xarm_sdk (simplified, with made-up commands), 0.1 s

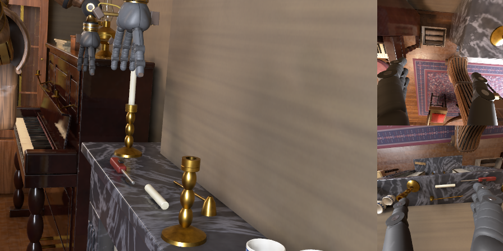R 382 -447 342, 0 0 -100, 0 100 0, 126, tips 0 -75 145, 23 74 147, 0 74 147, -23 74 147. L 435 370 260, 0 0 -100, 0 -100 0, 126, tips 0 76 145, 23 -74 147, 0 -74 147, -23 -74 147. Camera 67 -1606 429, 37 91 -18, 93 -36 9
right.set_servo_cartesian([382.0, -447.5, 341.6, 180.0, 0.1, 180.0])
right.set_gripper_position(850)
right.move_thumb(0.0, -75.3, 145.1)
right.move_index(23.0, 73.6, 146.8)
right.move_middle(0.0, 73.6, 146.8)
right.move_ring(-23.0, 73.6, 146.8)
left.set_servo_cartesian([435.3, 369.7, 259.6, 180.0, 0.0, 0.0])
left.set_gripper_position(850)
left.move_thumb(0.0, 75.8, 144.9)
left.move_index(23.0, -74.1, 146.5)
left.move_middle(0.0, -74.1, 146.5)
left.move_ring(-23.0, -74.1, 146.5)

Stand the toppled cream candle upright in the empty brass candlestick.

right.set_servo_cartesian([382.0, -447.9, 341.9, 180.0, 0.1, 180.0])
right.move_thumb(0.0, -74.3, 145.1)
right.move_index(23.0, 72.6, 146.8)
right.move_middle(0.0, 72.6, 146.8)
right.move_ring(-23.0, 72.6, 146.8)
left.set_servo_cartesian([435.7, 369.5, 259.8, 180.0, 0.0, 0.0])
